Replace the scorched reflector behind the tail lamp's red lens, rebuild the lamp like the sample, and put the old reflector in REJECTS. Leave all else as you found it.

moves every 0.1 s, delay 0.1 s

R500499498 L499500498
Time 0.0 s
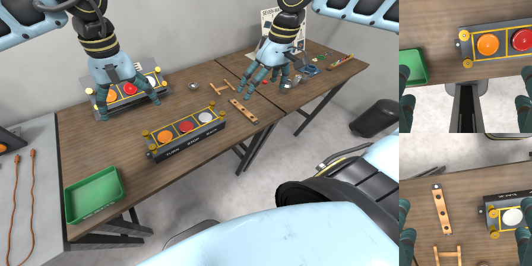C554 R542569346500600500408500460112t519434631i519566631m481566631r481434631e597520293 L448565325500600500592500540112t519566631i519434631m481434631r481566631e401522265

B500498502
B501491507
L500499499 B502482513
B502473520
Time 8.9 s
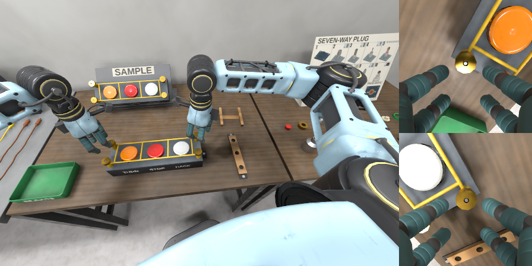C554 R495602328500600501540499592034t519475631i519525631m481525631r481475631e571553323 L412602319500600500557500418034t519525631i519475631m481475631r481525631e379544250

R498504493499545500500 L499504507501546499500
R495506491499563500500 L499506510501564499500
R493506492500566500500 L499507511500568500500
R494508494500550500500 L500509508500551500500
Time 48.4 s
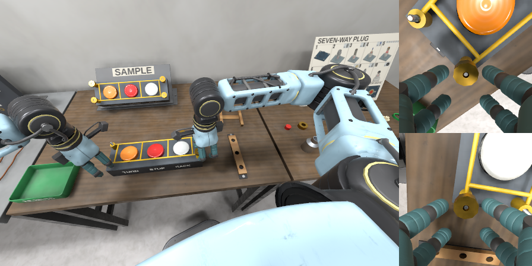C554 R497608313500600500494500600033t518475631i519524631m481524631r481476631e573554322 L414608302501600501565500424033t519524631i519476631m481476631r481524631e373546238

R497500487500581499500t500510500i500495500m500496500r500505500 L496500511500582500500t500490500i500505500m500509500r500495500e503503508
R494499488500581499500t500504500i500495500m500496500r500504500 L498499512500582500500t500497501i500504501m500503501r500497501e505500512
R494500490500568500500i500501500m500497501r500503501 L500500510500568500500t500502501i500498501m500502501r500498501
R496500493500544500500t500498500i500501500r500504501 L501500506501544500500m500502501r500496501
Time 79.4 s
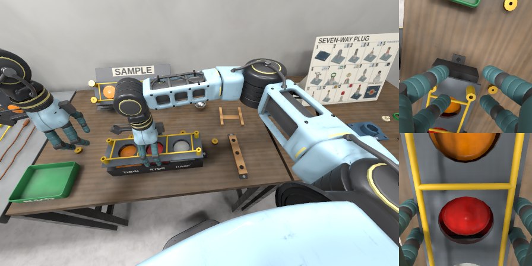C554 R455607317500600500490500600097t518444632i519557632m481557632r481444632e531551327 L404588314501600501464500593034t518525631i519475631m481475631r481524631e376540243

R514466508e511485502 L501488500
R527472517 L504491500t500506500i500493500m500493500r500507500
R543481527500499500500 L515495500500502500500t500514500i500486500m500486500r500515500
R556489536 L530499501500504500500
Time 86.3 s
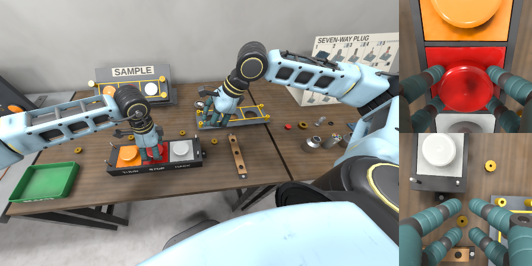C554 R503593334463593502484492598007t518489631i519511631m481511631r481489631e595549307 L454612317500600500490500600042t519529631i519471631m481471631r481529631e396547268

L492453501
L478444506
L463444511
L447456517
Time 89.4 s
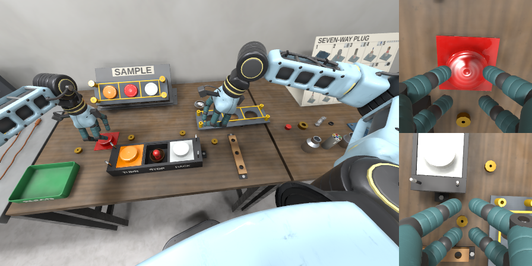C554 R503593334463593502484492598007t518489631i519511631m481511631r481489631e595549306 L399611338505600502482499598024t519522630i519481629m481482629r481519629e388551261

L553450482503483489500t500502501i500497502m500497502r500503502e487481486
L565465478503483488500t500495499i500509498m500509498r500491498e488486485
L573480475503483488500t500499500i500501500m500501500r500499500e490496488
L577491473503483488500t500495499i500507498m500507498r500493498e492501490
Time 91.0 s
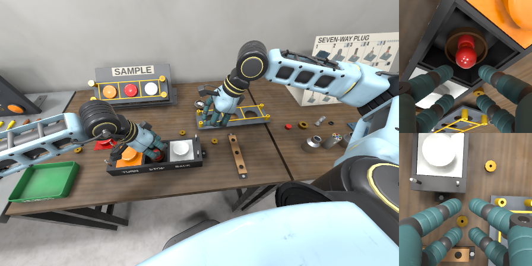C554 R503593334463593502484492598007t518489631i519511631m481511631r481489631e595549307 L457609320531591527433500575025t519521631i519479631m481479631r481520631e382552255

L500508499
L500516499
L500520499
L500519499
hold
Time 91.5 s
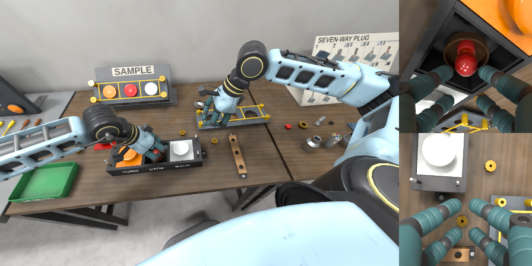C554 R503593334463593502484492598007t518489631i519511631m481511631r481489631e595549307 L457613320531591527433500575025t519521631i519479631m481479631r481520631e383554255

L499506499
hold
hold
Lt500494500i500504500m500505500r500496500
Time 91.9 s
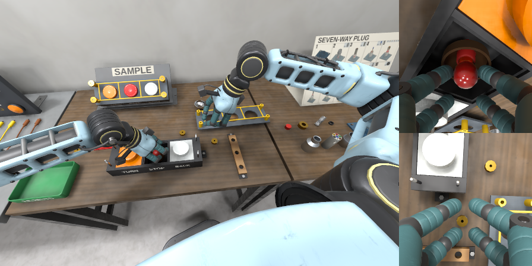C554 R503593334463593502484492598007t518489631i519511631m481511631r481489631e595549307 L457616320531591527434500575025t519520631i519480631m481479631r481520631e383555255

hold
L500500499t500494500i500504500m500505500r500496500
Lt500500499i500499500m500505500r500496500
Lm500505500r500496500
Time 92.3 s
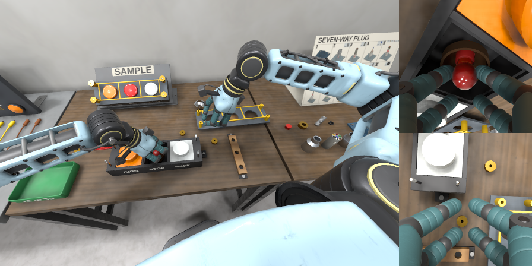C554 R503593334463593502484492598007t518489631i519511631m481511631r481489631e595549307 L457616320531591527433500575020t519517632i519481631m481485631r481516631e383555255

Lm500505500r500496500
Lm500505500r500496500
Lm500505500r500496500
Lm500505500r500496500
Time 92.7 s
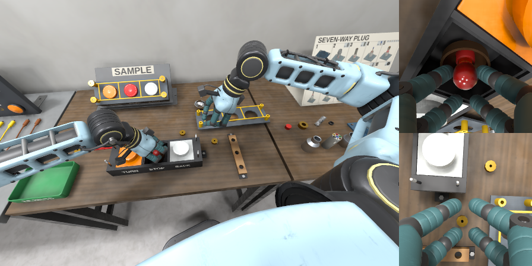C554 R503593334463593502484492598007t518489631i519511631m481511631r481489631e595549307 L457617320531591527433500575022t519518631i519480631m481491631r481512631e383555255

Lm500505500r500496500
Lr500496500
Lr500496500
Li500501500r500499500
Lt500484494i500524490m500523486r500478487
Lt500470484i500543472m500541465r500461467
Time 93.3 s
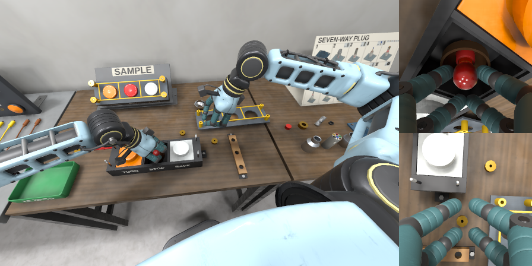C554 R503593334463593502484492598007t518489631i519511631m481511631r481489631e595549307 L457617320531591527433500575022t519518631i519480631m481494632r481508631e383555255

Lt500462473i500550454m500546446r500454448
Lt500464474m500545447r500455450
Li500549454m500545447r500455450
hold
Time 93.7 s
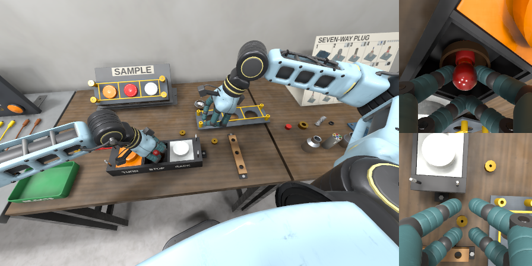C554 R503593334463593502484492598007t518489631i519511631m481511631r481489631e595549306 L457617320531591527434500575015t519515629i519483630m481497630r481505630e383555255

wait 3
L500497498
hold
hold
L499494497
L499491497
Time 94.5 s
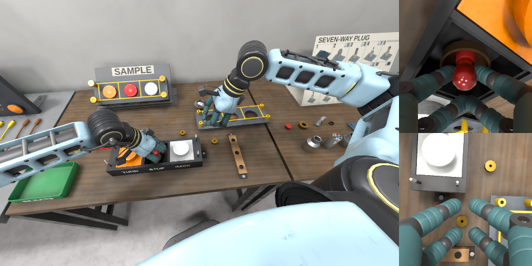C554 R503593334463593502484492598007t518489631i519511631m481511631r481489631e595549306 L457617320531591527434500575015t519515629i519483630m481497630r481505630e383555255

L499488497
L499484498
L500479498
L500479498t499465476i500550453
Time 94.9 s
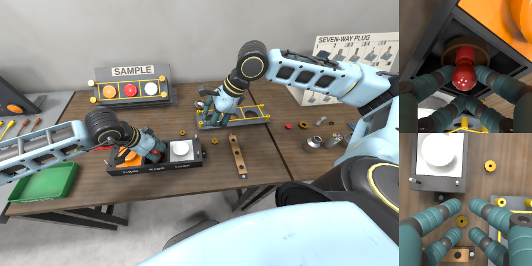C554 R503593334463593502484492598007t518489631i519511631m481511631r481489631e595549306 L457613320531591528433500575015t519515629i519483630m481497630r481505630e382554254

L500476500
L500473500
L500479499
L500487498
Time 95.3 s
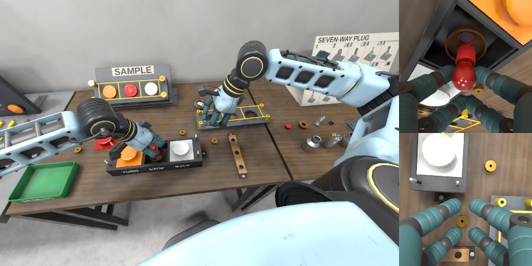C554 R503593334463593502484492598007t518489631i519511631m481511631r481489631e595549307 L457606320531591527433500575015t518515629i519483630m481497630r481505630e382550254

hold
L499498499
hold
hold
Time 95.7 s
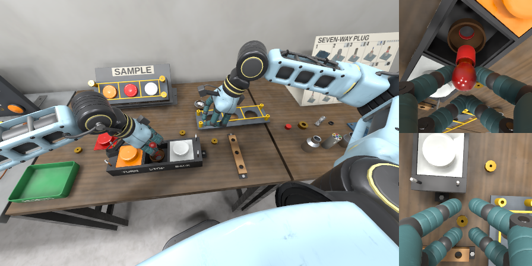C554 R503593334463593502484492598007t518488631i519511631m481511631r481489631e595549307 L457604320531591527433500575015t518515629i519483630m481497630r481505630e382550255

hold
Lt500466477
L500500499
L500501499
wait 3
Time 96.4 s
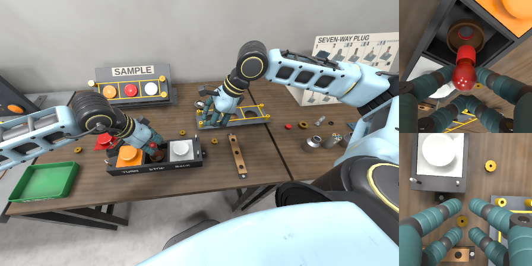C554 R503593334463593502484492598007t518489631i519511631m481511631r481489631e595549307 L457604320531591527433500575015t518515629i519483630m481497630r481505630e382550255

R482500494501504503500 L490485498499500500500e496491494
R463500490501510507500 L477473497
R441500485502516510500e470501527 L455473495498500501500
R427500482503520513500e457500533 L435483492497500501500
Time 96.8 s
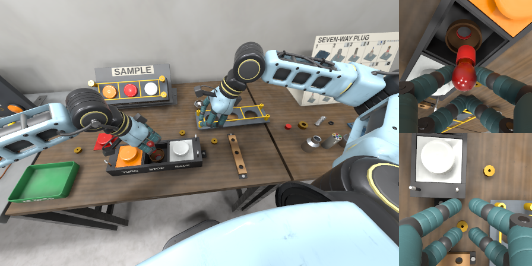C554 R496593333460592505490490599007t518488631i519511631m481511631r481489631e590550311 L452599320530591526433501575015t518515629i519483630m481497630r481505630e379547251

R417500479504523515500 L422492491
R415503477505524516500 L416498490497500500500
R419516478506524516500 L415503490497500501500
R428531480507524516500 L416510490497500501500
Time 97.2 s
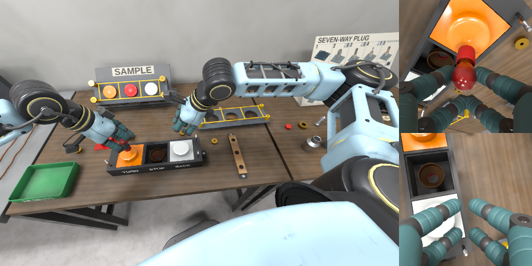C554 R471594328451585520516486598007t518488631i519511631m481511631r481489631e572552323 L429597318530592524433502575015t518515629i519483630m481497630r481505630e373548237

R448542484508521514500 L424525491497500501500
R468544488507518512500 L435541492497500501500
R485533492505511509500 L455552493497500501500
L474554495497500502500e501513500
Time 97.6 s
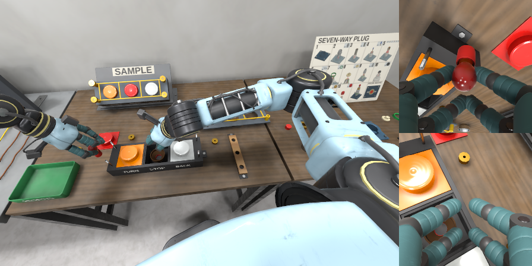C554 R456605324447577536538483591007t518488631i519511631m481511631r481489631e558560326 L407603316530593521433505575015t518515629i519483630m481497630r481505630e371551230

R500508498 L489543497
R501502499501501501500 L496529498t501466478i500550452
L500515499
hold
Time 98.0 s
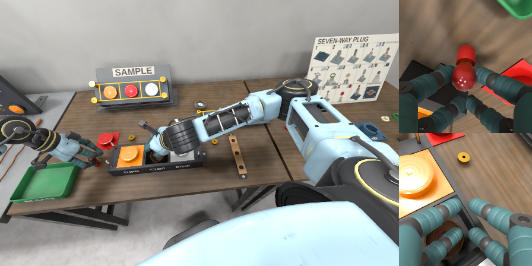C554 R454611324446573541543482589007t518488631i519511631m481511631r481489631e556565326 L400620315529594518434506574015t519515629i519483630m481497630r481505630e371556230

hold
hold
hold
hold
hold
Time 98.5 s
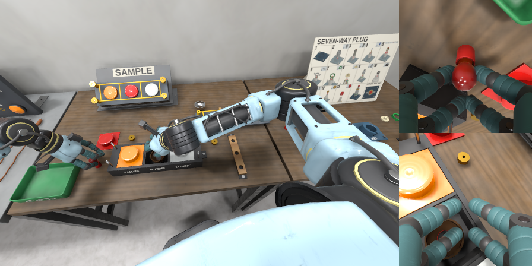C554 R454611324446573541543482588007t518488631i519511631m481511631r481489631e556565326 L400620315528594519433505574015t519515629i519483630m481497630r481505630e371556230

R501500501
hold
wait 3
R501509499 Lt500481491i500532481m500530478r500471479
R501518499 L501501499t499500500i500501500m500501500r500501500
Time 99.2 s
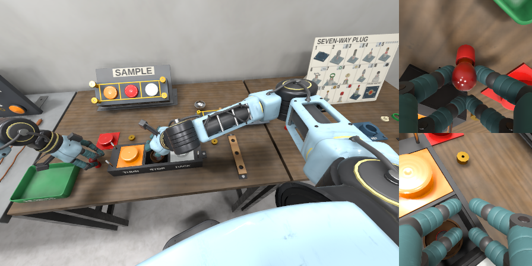C554 R454611324446573541543482588007t518488631i519511631m481511631r481489631e556565326 L400620315528594519433505574015t519515629i519483630m481497630r481505630e371556230

R501522499 Lt500502500i500498500m500498500r500502500
R501520500 Lt500504500i500496500m500496500r500504500
R501514500 L501500500t500508501i500493500m500487500r500512500
R502510499 L501498499t500510501i500492500m500483500r500513500
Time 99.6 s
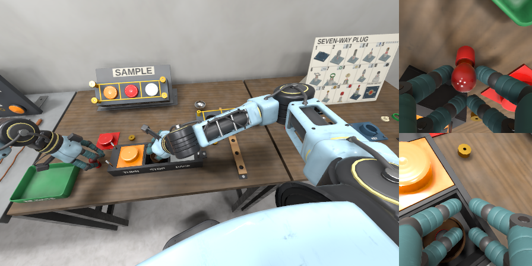C554 R454617324446573541543482588007t518488631i519511631m481510630r481489631e556568325 L400620315529594518433506574023t519518629i519479631m481493631r481510630e371556230

Rm500502501 L500494498t500505501i500497500r500512500
L499491497t500500501i500501500r500507500
L499492498m500496500
Rm500503501
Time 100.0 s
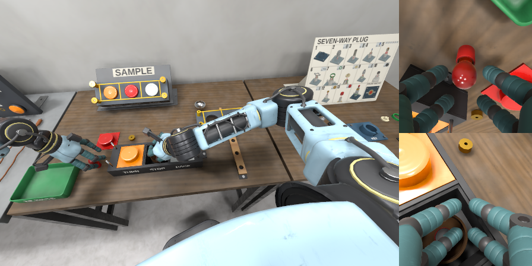C554 R454619324446573541543482588007t518488631i519511631m481510631r481489631e556569325 L400619314529594519433505574033t519524631i519475631m481478631r481522630e370555230

hold
Rt500505500i500495500m500497501r500506500
L501499499
Rt500505500i500495500m500496501r500506500
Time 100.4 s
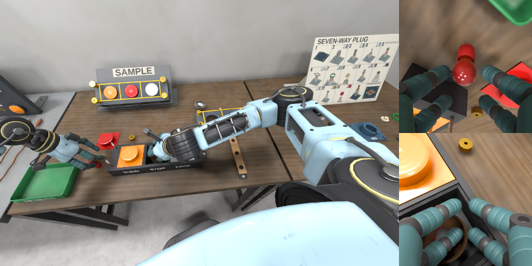C554 R454619324446573542543482588003t518491631i519510631m481509631r481491631e556569325 L400618314529594519433505574031t519523631i519477631m481477631r481523630e370555229

Rt500501499i500498499m500499499r500502499
Rt500503498i500493497m500494497r500507496
Rt500507496i500487493m500487493r500514492
Rt500511494i500481490m500481490r500520489
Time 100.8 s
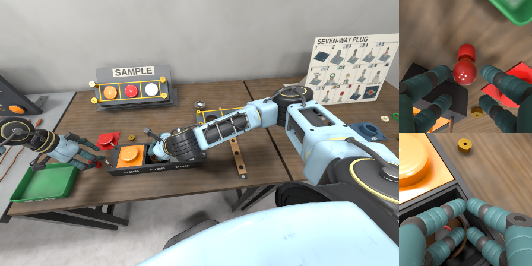C554 R454619324446573542543482588000t518494630i519508631m481508631r481493631e556569325 L400618314529594519433506574031t519523631i519477631m481477631r481523630e370555229

Rt500508496i500486493m500485492r500515492
Rt500501500i500497499m500495498r500505498
Rt500499500i500499499m500496498r500504498
hold
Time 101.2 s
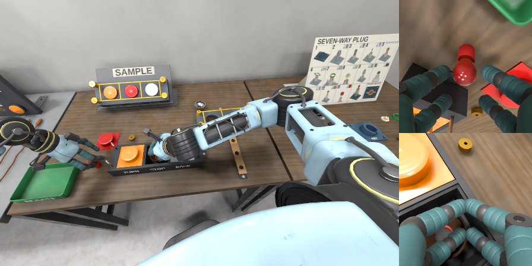C554 R454619324446573541543482588000t518495630i519506630m481507631r481494631e556569324 L400618314529594519433506574031t519523631i519477631m481477631r481523630e370555229

hold
Rr500505498
L502499500
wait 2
Rt500502500i500497499
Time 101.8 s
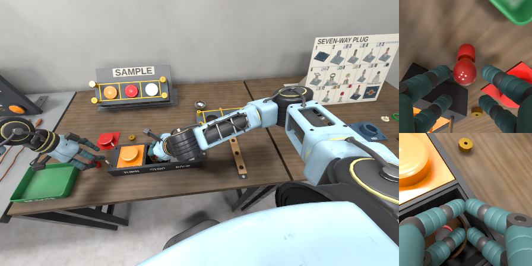C554 R454619324446573541543482588000t518494630i519507630m481508631r481493631e556569324 L400618314529594519433506574031t519523631i519477631m481477631r481523630e371555229

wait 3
R501496499 Lt500495500i500504500m500505500r500496500
R501491499e499493503
R501483499 Lt500495500i500504500m500505500
R500476499 Lt500495500i500504500m500505500r500496500
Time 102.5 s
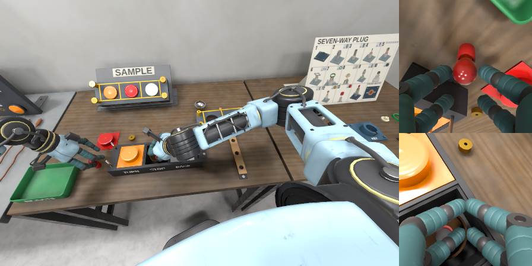C554 R454618324446573541543482588000t518494630i519507630m481508631r481493631e556567325 L400618314529594519433506574023t519519631i519480631m481481631r481520630e370555229

R500471499 Lt500495500i500504500m500505500
R501471500 Lt500501500i500499500m500505500r500497501
R501478500 Lm500505500r500497501
Lm500505500r500496501
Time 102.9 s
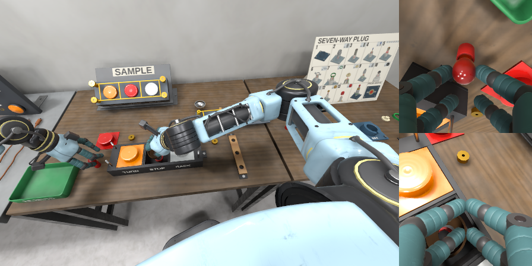C554 R454610324446573541543482588000t518494630i519507630m481508631r481493631e556564326 L400617314529594519433505574021t519517632i519480631m481485631r481517631e370555229

Lm500505500r500495500
R501498499 Lm500505500r500494500
Lm500505500r500494500
R501499499 Lm500505500r500494500
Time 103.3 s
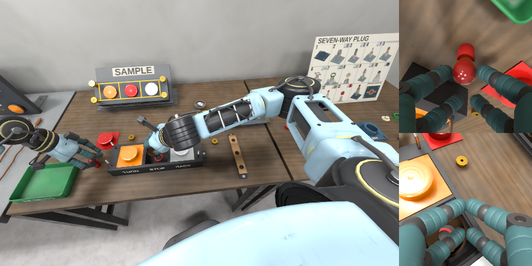C554 R454607324446573541543482588000t518494630i519507630m481508631r481493631e556563326 L400617314529594519433506574024t519519631i519479631m481492631r481512631e370555229

R501497500 Lr500494500
R500484503e500490502 Lt500492498i500511497m500510495r500489495
R498471509e499482503 Lt500476489i500535483m500531478r500468478
R493464525e499480503 Lt500497499i500505499m500506498r500493497
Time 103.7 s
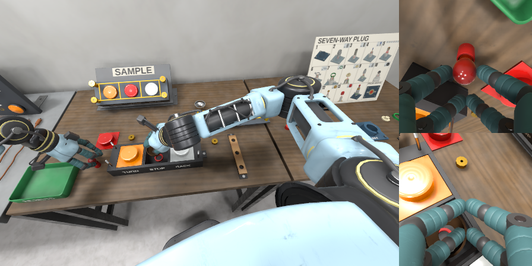C554 R454604324446573541543482588000t518494630i519507630m481508631r481493631e556560326 L400617314529594519433506574019t519517631i519481631m481495631r481506631e370555229

R488467542e499480503 Lt500483492i500527487m500527483r500472483
R484481557 Lt499470481i500544467m500542461r500457461
R482499563 Lt499463474i500550454m500547446r500453446
R485522556 L501499500r500453447
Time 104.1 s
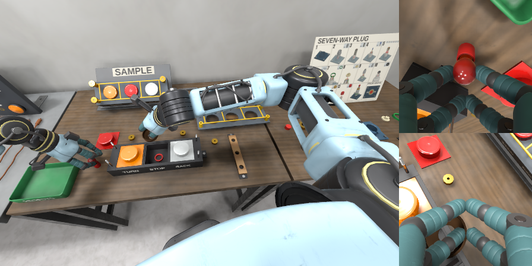C554 R450596338446574541543482588000t518494630i519507630m481508631r481493631e555556327 L400617314529594519433505574017t518515629i519482630m481496631r481505631e370555229

R488543544e490517499 Lt501466476
R494556527 Lt501466477i500550454
R498558513
R501548504
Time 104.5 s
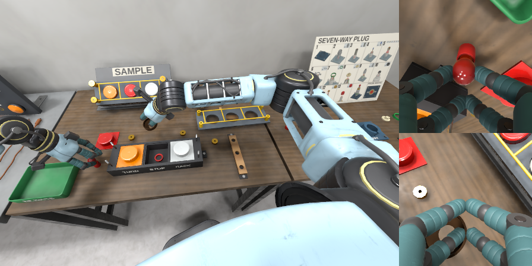C554 R446608352446574541543482589000t518494630i519507630m481508631r481493631e552562327 L400617314529594519433505574016t519514629i519482630m481496631r481505631e371555229

R502535499
R501520498
hold
R501504499
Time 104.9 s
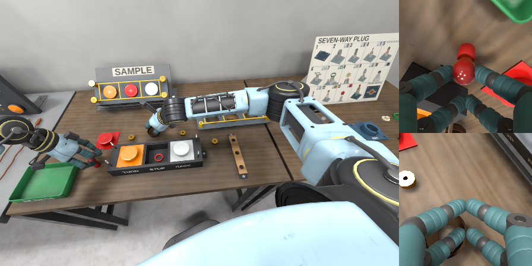C554 R446619352446573541543482588000t518494630i519507630m481508631r481493631e552567326 L400617314529594519433505574016t519514629i519482630m481496631r481505631e370555229

hold
hold
hold
hold
R501498499r500505498
